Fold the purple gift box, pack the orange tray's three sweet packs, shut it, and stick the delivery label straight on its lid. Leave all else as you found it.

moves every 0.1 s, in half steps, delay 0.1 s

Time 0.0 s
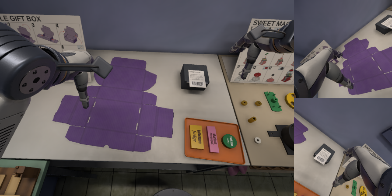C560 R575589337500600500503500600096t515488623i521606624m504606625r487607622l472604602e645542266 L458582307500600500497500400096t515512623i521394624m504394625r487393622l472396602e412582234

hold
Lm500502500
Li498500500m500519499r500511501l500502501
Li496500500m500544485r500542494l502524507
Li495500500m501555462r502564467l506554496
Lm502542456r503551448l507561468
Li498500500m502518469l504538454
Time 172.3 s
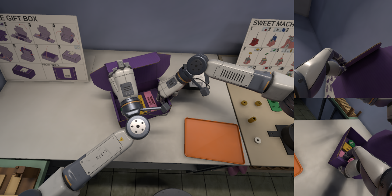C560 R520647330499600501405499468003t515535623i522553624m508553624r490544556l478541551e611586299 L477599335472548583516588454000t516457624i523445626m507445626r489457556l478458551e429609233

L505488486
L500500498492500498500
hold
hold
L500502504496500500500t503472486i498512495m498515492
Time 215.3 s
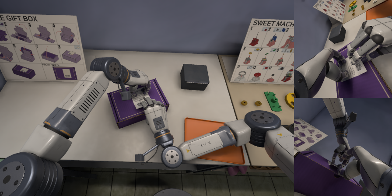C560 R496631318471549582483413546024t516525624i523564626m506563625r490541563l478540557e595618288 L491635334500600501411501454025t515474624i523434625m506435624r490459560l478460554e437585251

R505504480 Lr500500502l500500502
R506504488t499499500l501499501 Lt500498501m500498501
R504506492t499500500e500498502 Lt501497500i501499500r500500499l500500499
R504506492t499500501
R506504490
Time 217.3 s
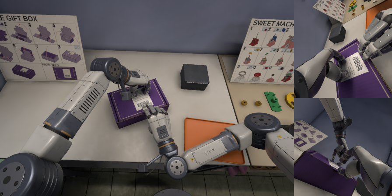C560 R498632311470550582483413547019t515529624i523564626m506564625r490540566l479539559e596620287 L491635334500600501411501454025t515474623i523434624m506434624r490459559l478460554e437585251

R508490504494502498500t500491500i500509500m500510500 L496530500t501494500i500501501m500500501
R534460505482504495500t500484500i500516500m500517500e525478513 L498520500t501493499i500501500m500501500r499500499
R558434510472508493500e545462522 L498508500t501494499l500500499
R575430515466508491500e559456520 L500498500t501497499i500500501m501500500
R585436520466508491500e567454515 L502490490t500501501i500499501l501500500
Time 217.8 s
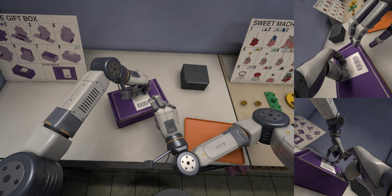C560 R509622312476564573482423561050t515515624i524579626m507580625r490540566l479539559e603614291 L491635334500600500411500454020t516469623i523434625m506434624r490458558l478459553e437585251

R591438522466508491500e576450511 L509492470t499507502i500497501m500497502r500501507l501502506
R589442522466508491500e572450507 L514502463m500497501
R589444524466510491500e568448503 L511516472
R583450523466510491500 L504524488l500500502
R567460521466508489500 L500524498r500500501
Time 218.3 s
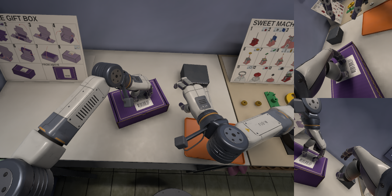C560 R530609316486582555482443580052t515513624i524580626m507580625r490540566l479539559e618603292 L493635328500600501411500454029t514475625i523432626m506431625r490459565l479461559e433585248

R545474514472506491500 L500522498498502500500t501500500
R520488509484504495500 L500504498t502500500i501499500
L502494490
L511492468
L518496455
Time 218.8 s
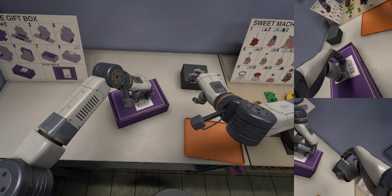C560 R538605318492591542482458589052t515513624i524580626m506580625r490540566l479539559e625597292 L493634327500600500411500454030t515476624i524431626m506431625r490459566l478461559e432585247

R500500498500500500500 L513512465
L505524486
L500526500
L500528500t500499500
Li499500500
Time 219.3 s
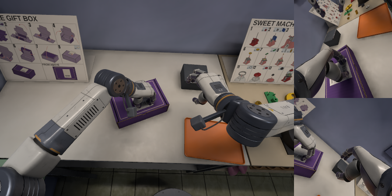C560 R538604318492590542482457589052t515513624i524580626m506580625r490540566l479539559e624597292 L496635321500600501411500454030t515476624i524431625m506432625r490459566l478461559e429586244

L498520500m500499501
L498496500t500498500e498488502
L498482502
L500480502t500499500
hold
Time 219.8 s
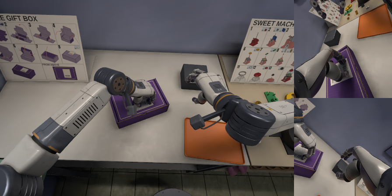C560 R538605319492591541482458589052t515513624i524580626m506580625r490540566l479539559e624597292 L496633321500600500411500454029t515475624i523431625m506431626r490459566l478461559e429583244

Lt500501500
hold
hold
hold
R500500498
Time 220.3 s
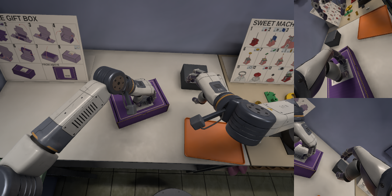C560 R538605318492591542482458589052t515513624i524580626m506580625r490540566l479539559e624597292 L496632321500600500411500454030t515475624i523431625m506431626r490459566l478461559e429583244

R502498494
R502498494 L500500500
hold
hold
L492460496502488498500t500507500i501493500m500493500
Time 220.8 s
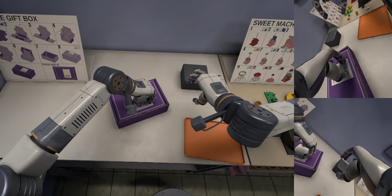C560 R538604317492591542482458589052t515513624i524580626m506580625r490540566l479539559e624597292 L496632321500600500411500454030t515476624i523431625m506431626r490459566l478461559e429583244

L480422489504478496500t500516500i501483500m500484500
L457410474506472494500t500515500
L436430457506472494500
L420446451506472494500e434472413
L414454448506472494500
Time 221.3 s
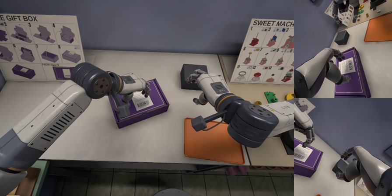C560 R538604317491591542482458589052t515513624i524580626m506580625r490540566l479539559e624597292 L484615314504600506424506436062t515491624i524414625m506415626r490459566l478461559e416575231

L414458446504472494500
L414460444504472494500
L414462446504474494500
L416464448504474494500
L430470457504472494500
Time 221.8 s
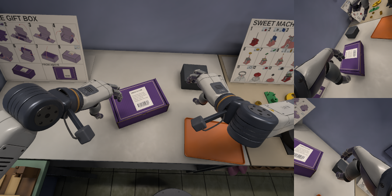C560 R538604317491591542482458589052t515513624i524580626m506580625r490540566l479539559e625597292 L462605301507599512442514420062t515492624i524414625m506415626r490459566l478461559e405573206

L447478468506474494500
L473490483504484496500
hold
hold
L502500502
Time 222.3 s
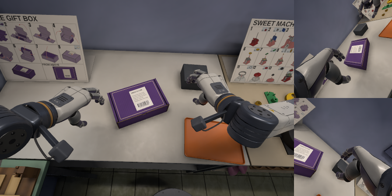C560 R538604317492591542482458589052t515513624i524580626m506580625r490540566l479539559e625597292 L455602296508598516453518414062t515492624i524414625m506415626r490459566l478461559e403572196

hold
hold
hold
hold
hold
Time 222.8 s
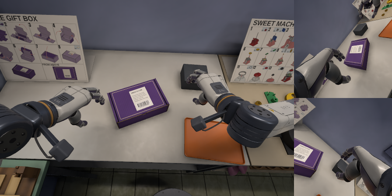C560 R538604317492591542482458589052t515513624i524580626m507580625r490540566l479539559e624597292 L455601296508598515452517414062t515492624i524414625m506415626r490459566l478461559e403572197

hold
hold
hold
hold
hold
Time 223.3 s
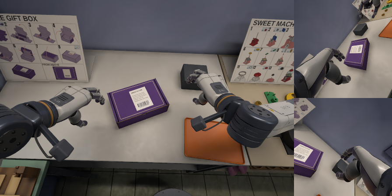C560 R538604317492591542482458589052t515513624i524580626m506580625r490540566l479539559e624597292 L455601296508598515452517414062t515492624i524414625m506415626r490459566l478461559e403572197

done
